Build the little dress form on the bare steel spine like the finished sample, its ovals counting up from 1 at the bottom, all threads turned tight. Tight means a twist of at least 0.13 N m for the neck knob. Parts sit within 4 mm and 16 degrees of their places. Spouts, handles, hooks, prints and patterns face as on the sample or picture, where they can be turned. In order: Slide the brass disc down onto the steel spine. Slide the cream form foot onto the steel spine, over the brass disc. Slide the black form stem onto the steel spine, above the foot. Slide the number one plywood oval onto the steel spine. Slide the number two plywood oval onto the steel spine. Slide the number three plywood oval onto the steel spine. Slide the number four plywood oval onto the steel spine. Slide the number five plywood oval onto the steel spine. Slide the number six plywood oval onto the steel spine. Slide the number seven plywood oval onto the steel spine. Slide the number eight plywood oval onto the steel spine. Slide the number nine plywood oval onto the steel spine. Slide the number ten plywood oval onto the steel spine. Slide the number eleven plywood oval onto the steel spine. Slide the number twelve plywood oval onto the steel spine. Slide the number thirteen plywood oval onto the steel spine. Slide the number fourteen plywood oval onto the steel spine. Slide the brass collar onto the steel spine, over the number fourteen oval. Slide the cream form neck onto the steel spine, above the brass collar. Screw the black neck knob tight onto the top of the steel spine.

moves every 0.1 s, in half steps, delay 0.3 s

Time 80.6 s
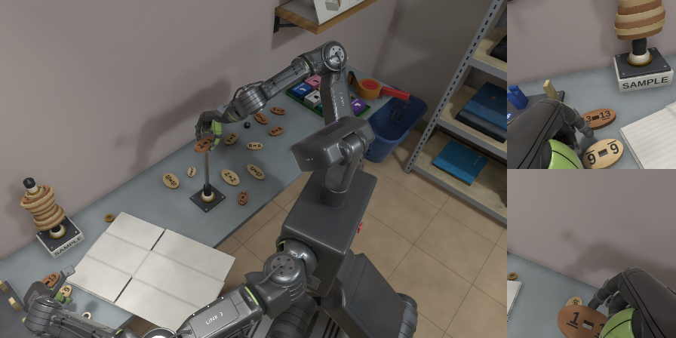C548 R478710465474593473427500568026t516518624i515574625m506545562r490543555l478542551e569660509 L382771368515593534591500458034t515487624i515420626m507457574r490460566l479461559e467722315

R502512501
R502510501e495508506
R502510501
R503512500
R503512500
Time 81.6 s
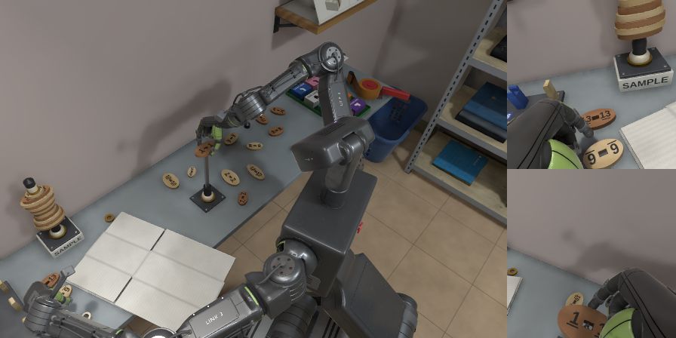C548 R478715465475593472427500568026t516518624i515574625m506545562r490543555l478542551e567662511 L382771368515593534591500458034t515487624i515420626m507457574r490460566l479461559e467722315

R503510500
R503508500t499511498
R503506500
hold
hold
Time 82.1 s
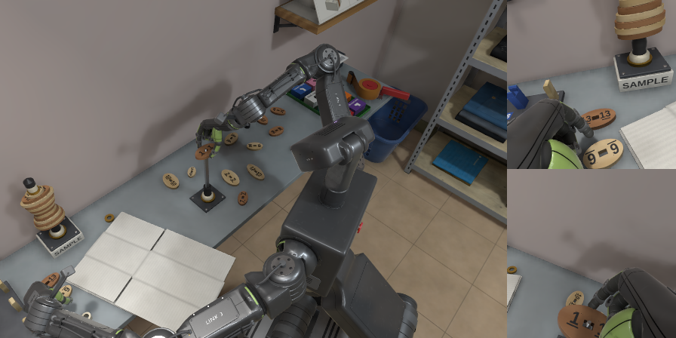C548 R478718465475593472427500568026t516518624i515574625m506545562r490543555l478542551e566665513 L382771368515593534591500458034t515487624i515420626m507457574r490460566l479461559e467722315

hold
R503524500
R503550500
R503574500
R504590501e470534512
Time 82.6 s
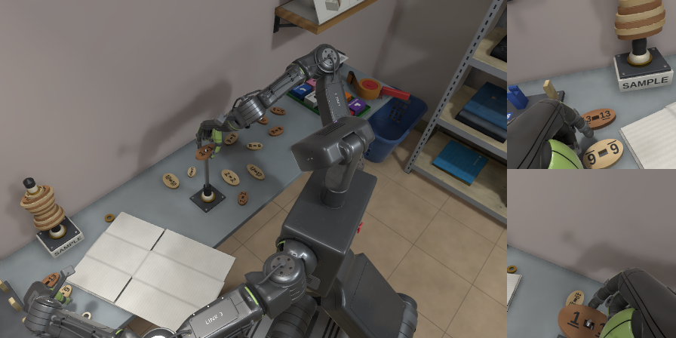C548 R478718465475593472427500568026t515519624i515574625m506545562r490543555l478542551e566665513 L382771368515593534591500458034t515487624i515420626m507457574r490460566l479461559e467722315

R504598501e463542514
R503600500e460544511
R503598500e458544510
R504592501e461550510
R504570501e471548510
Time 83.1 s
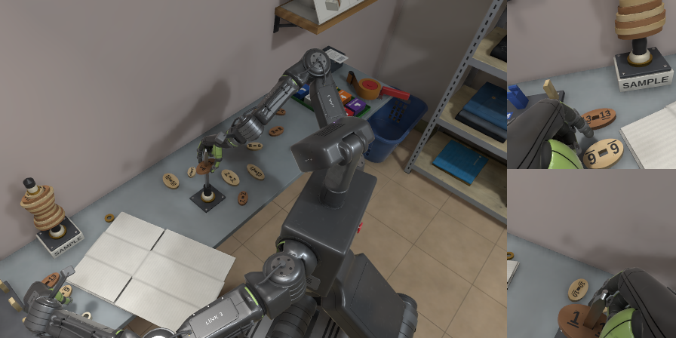C548 R478738465475593472427501568026t515519624i515575625m506545562r490543555l478542551e559672515 L382771368515593534591500458034t515487624i515420626m507457574r490460566l479461559e467722315

R504548501e482540509
R504524501
R504510501
hold
hold
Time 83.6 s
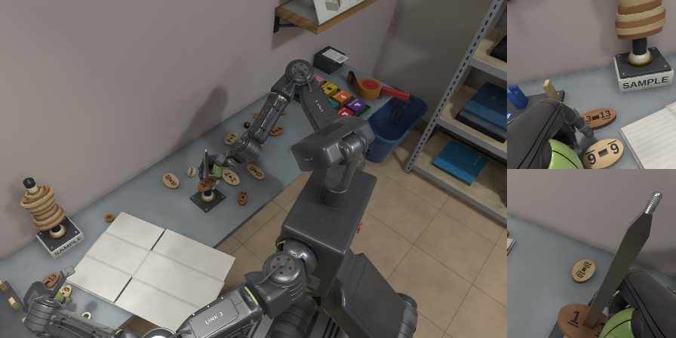C548 R478758465475593472427501568026t515519624i515575625m506545562r490543555l478542551e551683518 L382771368515593534591500458034t515487624i515420626m507457574r490460566l479461559e467722315

Rt501507499i501491499
Rt500503500i500497500
Rt500499500i500501500
R506500505t499497500i500503500
R517492517t499495500i500504500
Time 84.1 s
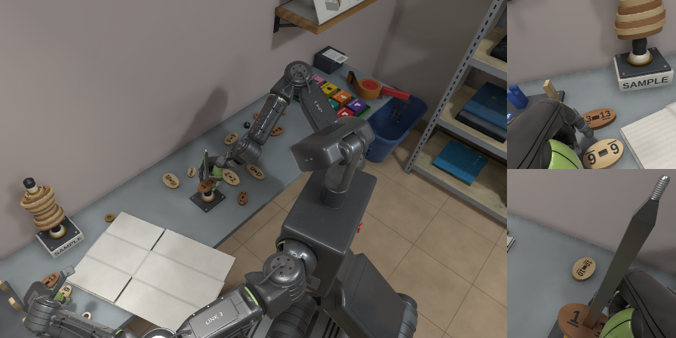C548 R478759465475593472427500568026t516519624i515576625m506545562r490543555l478542551e550684518 L382771368515593534591500458034t515487624i515420626m507457574r490460566l479461559e467722315

R532486531t499491500i500508500m500499505r500498504l500498504
R551494554502502501500i500506500m500499506l500499503
R567512573502506501500m500501507r500498507l501498506e594502533
R570536575500510500500t500486500i500513500m500500506r500500504e584504524
R565554566500514500500t500479499i500518500m500500505r500500503l500500503e561508516
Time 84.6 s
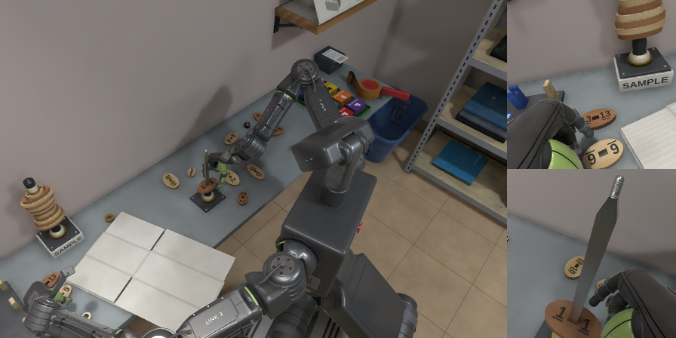C548 R483758470475593472427500568036t515512624i515583625m506544565r490542557l478541553e556684521 L382771368515593534591500458034t515487624i515420626m507457574r490460566l479461559e467722315

R549552550500512500500i500517499m500499504r500500502l500500502e538510510
R532538534501508498500i500510498r500500502l500500502
R516520518501504498500r500500502l501499502
Rr500500502
hold
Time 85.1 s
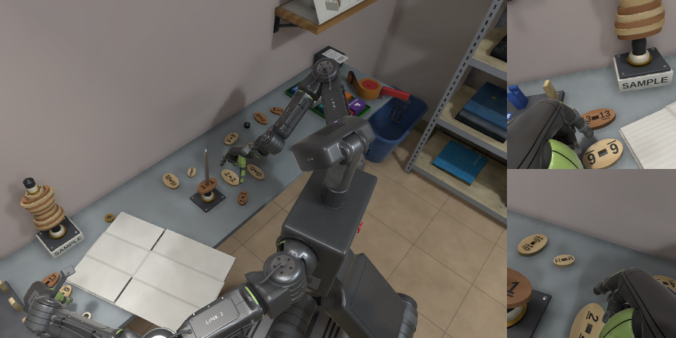C548 R499768487472592475434500575069t515490624i515603625m506544573r490541563l478540558e576686527 L382771368515593534591500458034t515487624i515420626m507457574r490460566l479461559e467722315

Rr500499501
hold
hold
hold
hold
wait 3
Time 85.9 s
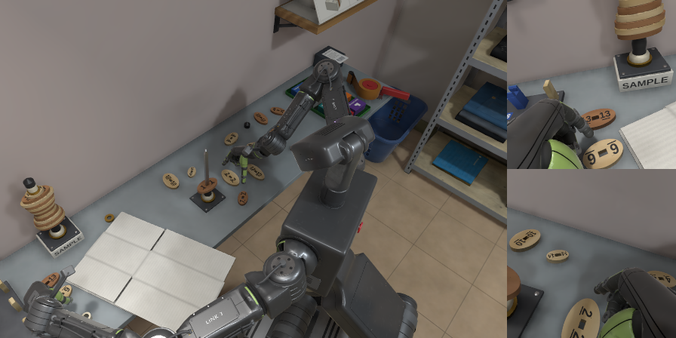C548 R500769489472593476434500575070t515489623i515603625m506544574r490540566l479539559e577687528 L382771368515593534591500458034t515487624i515420626m507457574r490460566l479461559e467722315

R493516502
R486532504
R488536506e471510497
R495532503499500502500t500508501i500495501e474500494
R500520500i500495501
Rt500507501i500496501
R502504501i500505499
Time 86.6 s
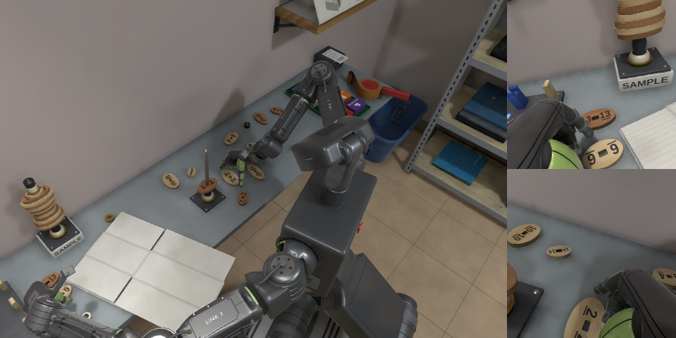C548 R497775490472593475434500575069t515489623i515603625m506544574r490540566l479539559e573689528 L382771368515593534591500458034t515487624i515420626m507457574r490460566l479461559e467722315

Rt500505501i500501500
Rt500509502i500496501m500500498r500500498l500501498
Rt500512502i500491502m500500497r500500497l501500497
Ri500491502m500500497
Rm500500497r500500497l501500497
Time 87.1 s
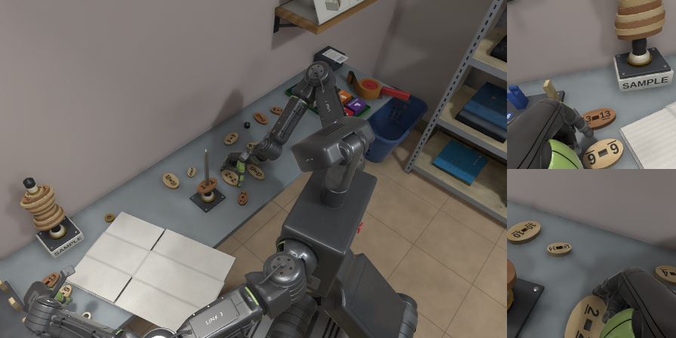C548 R497777490471593475434500575059t515497625i515598626m506544574r490540566l479539559e571690527 L382771368515593534591500458034t515487624i515420626m507457574r490460566l479461559e467722315

R502498501m500500497r500500497
R505480504m500500497l500500498
R510462513500498500500m500500497r500500497l500500498
R528464545501484498500
R546474576500470500500m500500497r500501497l500501498e635486499
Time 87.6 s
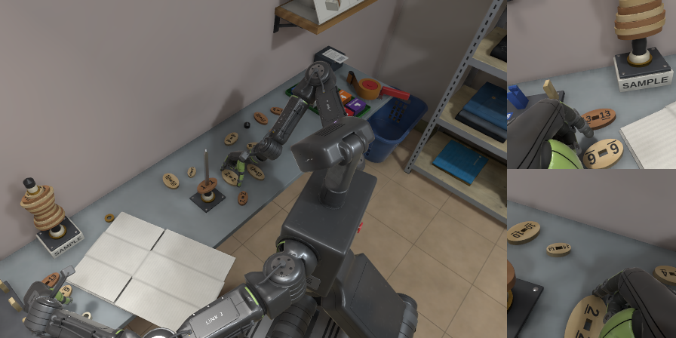C548 R497776490472593475434500575057t515498625i515597626m506544569r490540561l479539555e571689527 L382771368515593534591500458034t515487624i515420626m507457574r490460566l479461559e467722315

R554486585499466502500e633490489
R551494580499466502500m500500497l500501498e584470475
R550498584500466500500m500501498r499501499
R554496595501466498500
R546492602500464500500
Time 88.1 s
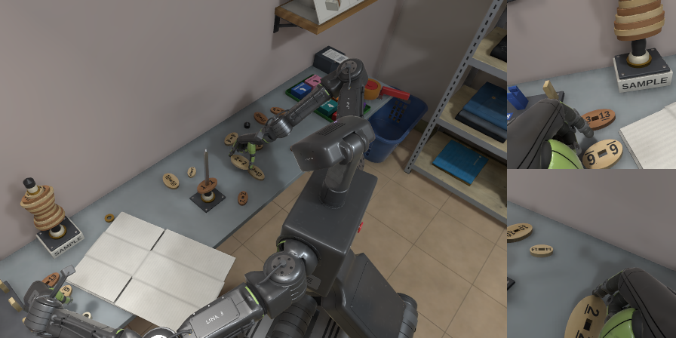C548 R508769506477592469420500560057t515498625i515597626m506544565r490541558l479540552e597685526 L382770368515593534591501458034t515487624i515420626m507457574r490460566l479461559e467722315

R522486597500458500500r500501499l500501499
R479482573500456500500e415496500
R429476537500460500500e429524515
R403464502500464500500e440528513
R403450473500464500500e451520507
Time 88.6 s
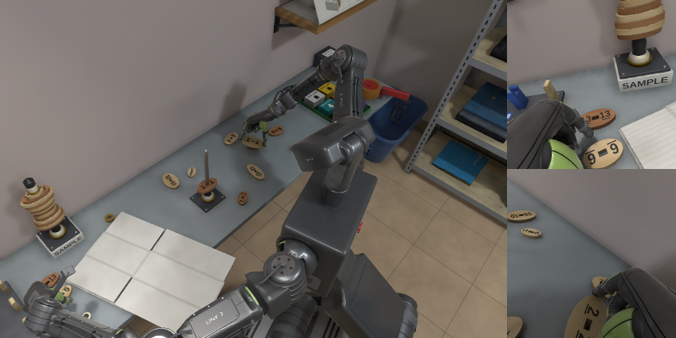C548 R517766532489593464404500529058t515498625i515597626m506545563r490542557l478541551e588666517 L382771368515593534591500458034t515487624i515420626m507457574r490460566l479461559e467722315

R421440449500464500500e468510502
R440434428499466502500e486500499
R453432418499468502500e496498499
R457432414500468503500e493502499
R458434415499468502500e487506500
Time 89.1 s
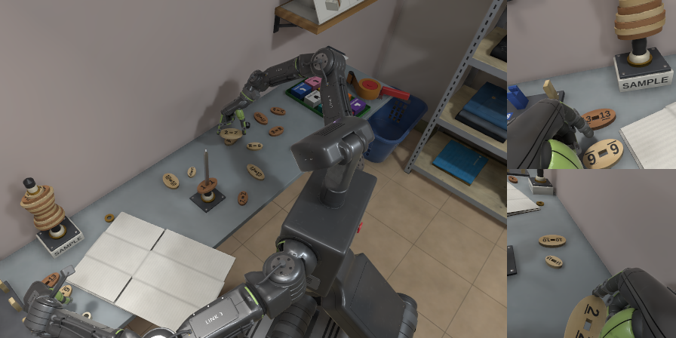C548 R494753526504593462400501493058t515498625i515597626m506545563r490542556l478542551e573671519 L382771368515593534591500458034t515487624i515420626m507457574r490460566l479461559e467722315

R458434415500468500500e477512502
R458432415500468500500e464504494
R460432413499470502500e454500486
R461436417499470502500e450496480
R465444425499472502500e449506484
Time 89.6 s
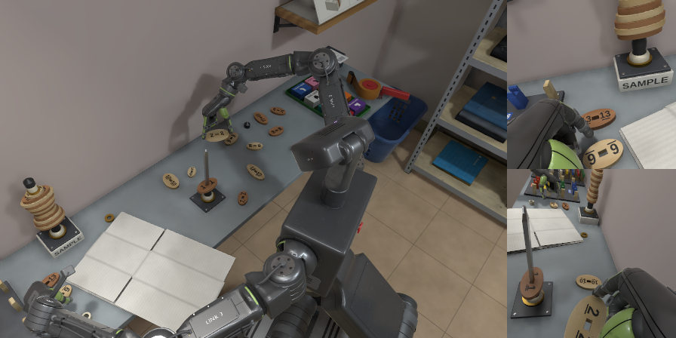C548 R483735503515593466407501463058t515498625i515597626m506545563r490542556l478542551e569672519 L382771368515593534591500458034t515487624i515420626m507457574r490460566l479461559e467722315

R469448431497476500500e452532499
R476460447497480500500e457554512
R483468461499486502500e459570519
R490476471499490502500e463572517
R496488486e480546509
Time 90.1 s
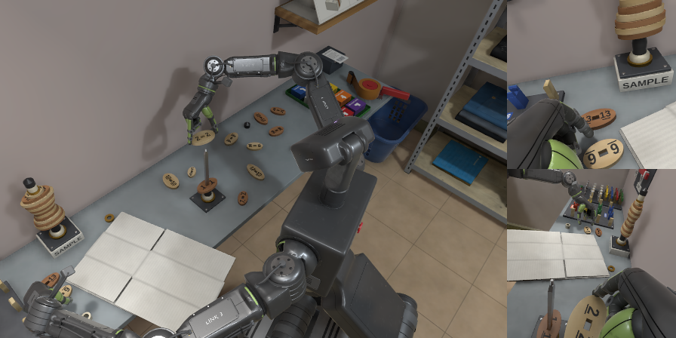C548 R473719482523593470420501440058t515498625i515597626m506545563r490542556l478542551e556674515 L382771368515593534591500458034t515487624i515420626m507457574r490460566l479461559e467722315

Re495516503
R503498500
hold
hold
hold
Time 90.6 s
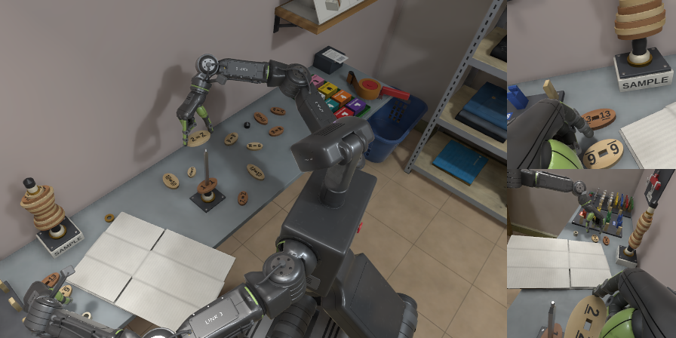C548 R471715477525593471424500435058t515498625i515597626m506545563r490542556l478542551e548687518 L382771368515593534591500458034t515487624i515420626m507457574r490460566l479461559e467722315

hold
R504500498
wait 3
R515504523497506503500e526498513
R529510550492514507500e561492526
R548518575487522513500e594498540
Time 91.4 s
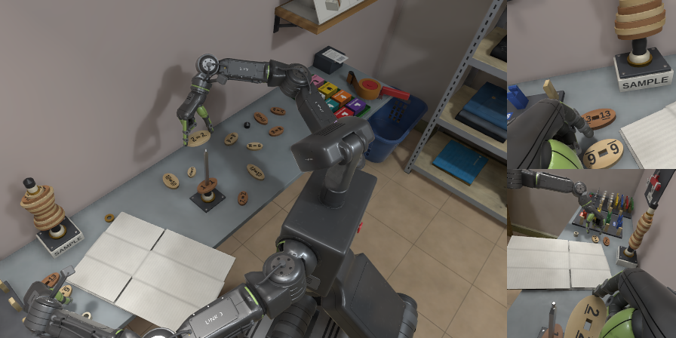C548 R471715477525593471424500435058t515498625i515597626m506545563r490542556l478542551e549687518 L382771368515593534591500458034t515487624i515420626m507457574r490460566l479461559e467722315

R563524587483526517500e617508543
R578528591481530518500e633514536
R584530586479532519500e642522525
R593532575478536524500e652542515
R599534565477538525500
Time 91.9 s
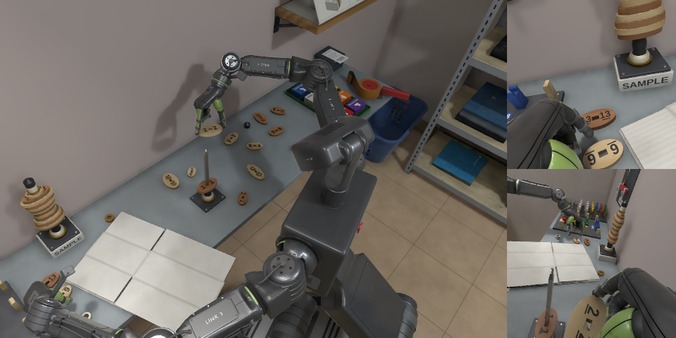C548 R482719494509590458414485451058t515498625i515597626m506545563r490542556l478542551e567687526 L382771368515593534591500458034t515487624i515420626m507457574r490460566l479461559e467722315

R597534548476540527500
R587530532475540531500
R573520515475538534500
R554514503474536535500
R532506492474534538500
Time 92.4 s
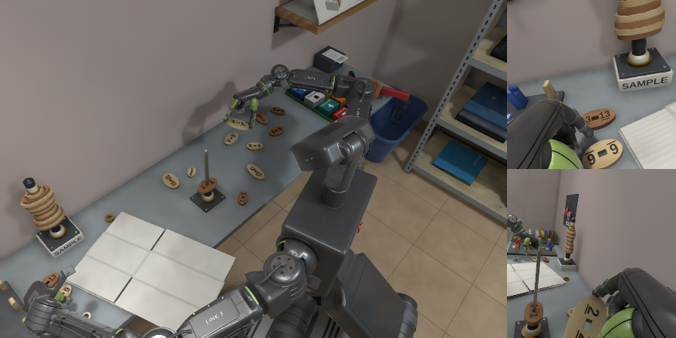C548 R505727511470577443410457489058t515498625i515597626m506545563r490542556l478542551e609704528 L382771368515593534591500458034t515487624i515420626m507457574r490460566l479461559e467722315

R510502485474534538500
R480496476473532537500
R453496469472532534500
R427504466475526521500
R411512467481520505500
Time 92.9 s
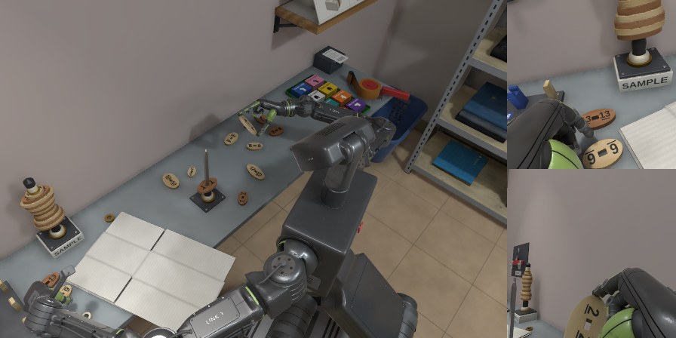C548 R512727509429544445434431531058t515498625i515597626m506545563r490542556l478542551e633735513 L382770368515593534591500458034t515487624i515420626m507457574r490460566l479461559e467722315

R413520471491514492500
R426528476500508484500
R436532484504506480500
R440536488506504477500e438460542
R445538489509500473500t502509501i500491502r500501499e438464535
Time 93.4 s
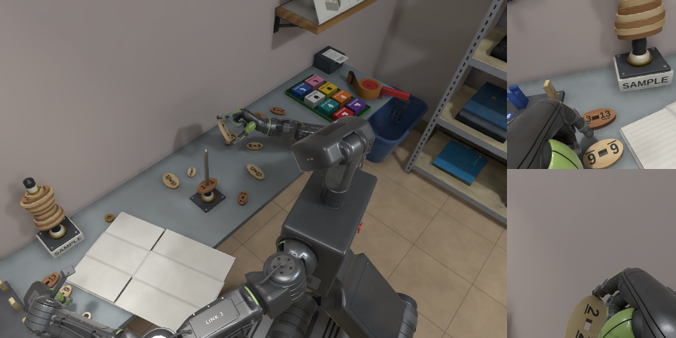C548 R491729501415528454449432553058t515498625i515597626m506545563r490542556l478542551e619749516 L382771368515593534591500458034t515487624i515420626m507457574r490460566l479461559e467722315

R448540491511498470500e438460532
R450540495514498470500e437466527
R450540495515494466500t500510501e431466521
R448540491517488463500e422466517
R448536488520482460500e417464513
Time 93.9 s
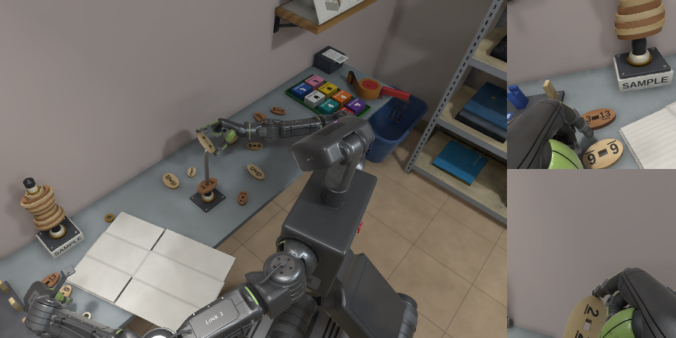C548 R476740497424550458435442549058t516497625i515596627m506545563r490543556l478542550e602740526 L382771368515593534591500458034t515487624i515420626m507457574r490460566l479461559e467722315

R450528483521476458500e411462508
R455514476521470458500e408454503
R464496471520462460500e404452494
R474476466516456464500
R484458459514452470500t498510501
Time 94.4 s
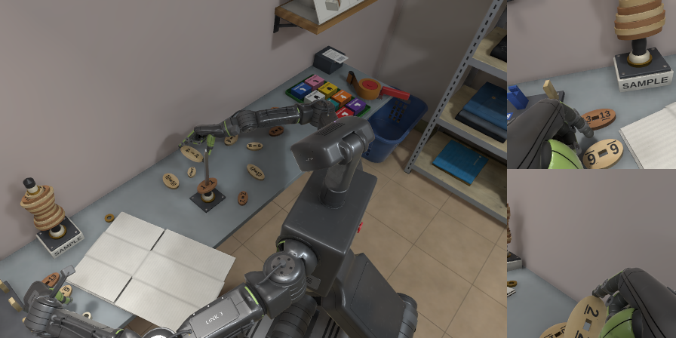C548 R462750493455580460411464529058t516497625i515596627m506545563r490543556l478542550e580731531 L382771368515593534591500458034t515487624i515420626m507457574r490460566l479461559e467722315

R494442457513450474500
R501428454509446479500
R508418452505444484500
R515408453504444488500t501510501
R522404456503444493500
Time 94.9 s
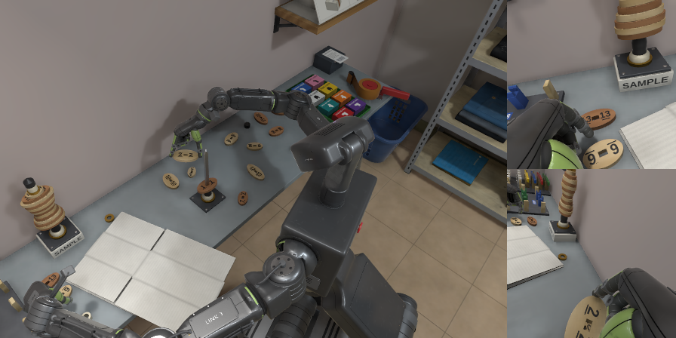C548 R458740483499593463402492484058t514497625i515596627m506545563r490543556l478542550e555719526 L382771368515593534591500458034t515487624i515420626m507457574r490460566l479461559e467722315

R527408460501448496500
R526418465498456499500e459454462
R524434473497466500500e474452471
R518456484500476500500e488464480
R511480493500488500500
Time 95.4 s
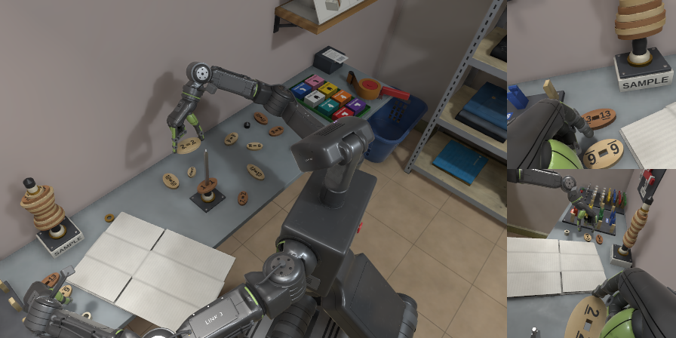C548 R464716471524593472422501438058t515497625i515596627m506545563r490543556l478542550e537706515 L382771368515593534591500458034t515487624i515420626m507457574r490460566l479461559e467722315

hold
hold
hold
hold
R524504496500502500500
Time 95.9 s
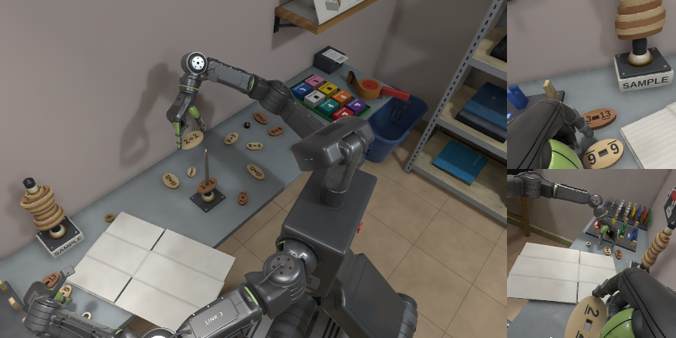C548 R467707468528593475432500426058t515497625i515596627m506545563r490543556l478542550e533699511 L382771368515593534591500458034t515487624i515420626m507457574r490460566l479461559e467722315

R546506491
R556510491
R550512492
R529510495
R511504499
hold
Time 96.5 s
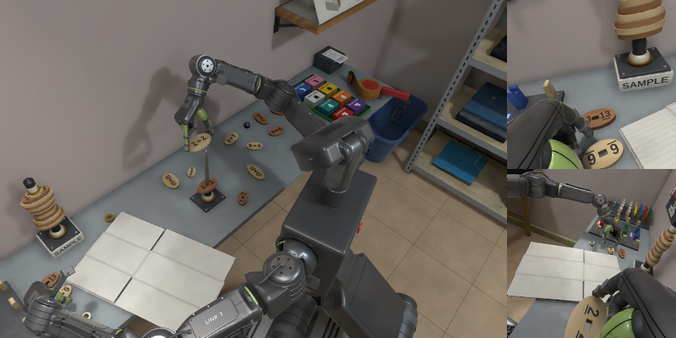C548 R474709467527593475432500427058t515497625i515596627m506545563r490543556l478542550e538701516 L382771368515593534591500458034t515487624i515420626m507457574r490460566l479461559e467722315

R503500500
hold
R503506500499500502500
R503510500
R502510501
R502510501
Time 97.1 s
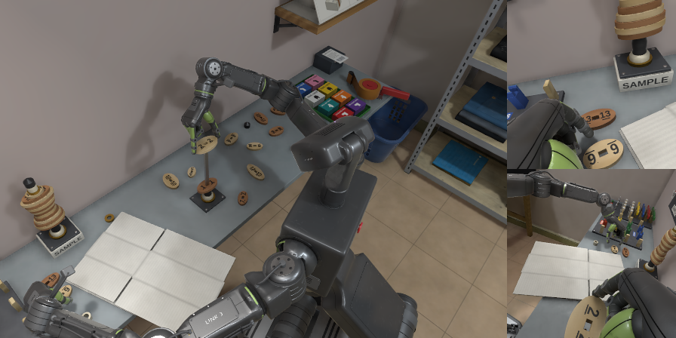C548 R478710466527593475432500427058t515497625i515596627m506545563r490543556l478542550e541703518 L382771368515593534591500458034t515487624i515420626m507457574r490460566l479461559e467722315

R503512500
R503512500
R503510500
R502510501
R503510503
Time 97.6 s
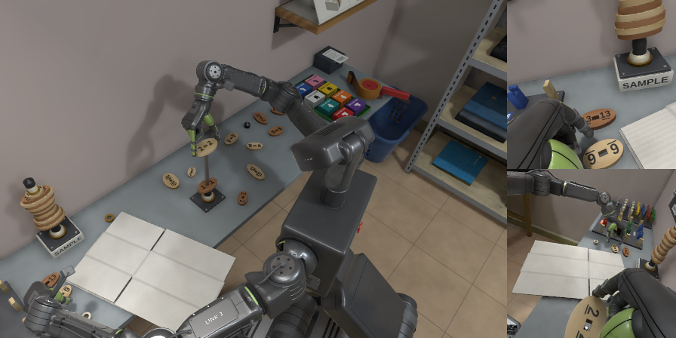C548 R478713466527593474432500427058t515497625i515596627m506545563r490543556l478542550e542705519 L382771368515593534591500458034t515487624i515420626m507457574r490460566l479461559e467722315

R504510501
R503512500
R503512500
R503510500
R503510500e503498503
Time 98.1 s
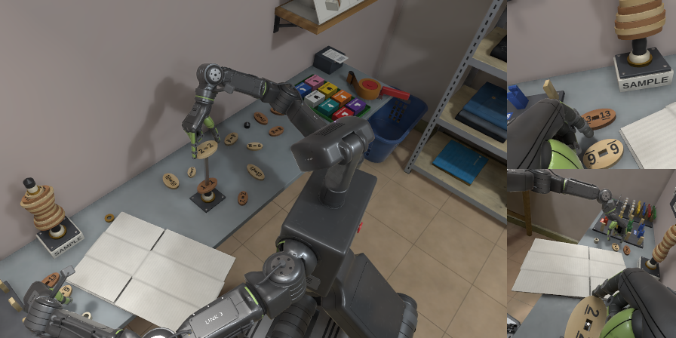C548 R478716466527593474432500427058t515497625i515596627m506545563r490543556l478542550e542706519 L382771368515593534591500458034t515487624i515420626m507457574r490460566l479461559e467722315

R503510500t502510501
R502506501
R502504501
hold
Rt499510501
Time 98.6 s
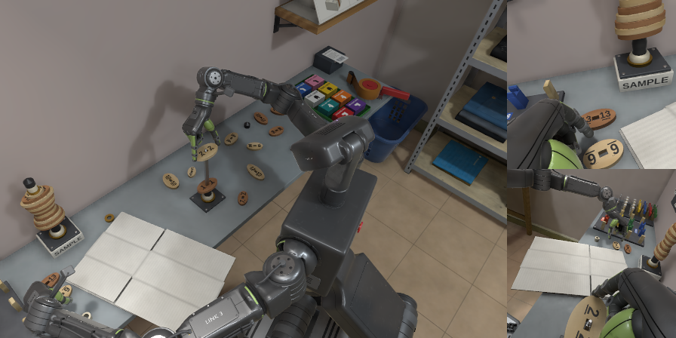C548 R478718466527593474432500427058t516498625i515597626m506545563r490543556l478542550e543707520 L382771368515593534591500458034t515487624i515420626m507457574r490460566l479461559e467722315

hold
R503504500
R503522500
R503544500
R503566500
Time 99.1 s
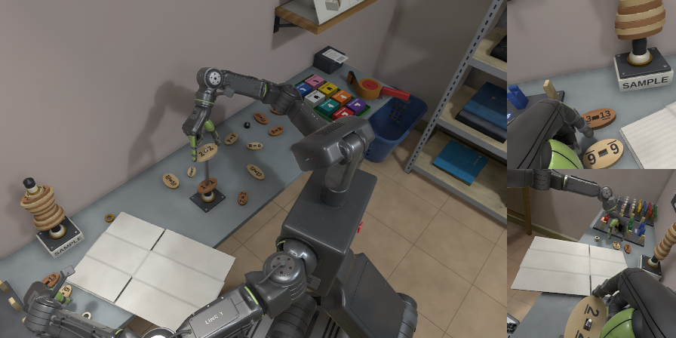C548 R478719466527593474432500427058t516498625i515597626m506545563r490543556l478542550e543708520 L382771368515593534591500458034t515487624i515420626m507457574r490460566l479461559e467722315

R502584501
R503592500e518540509
R503592500
R503588500
R503582500
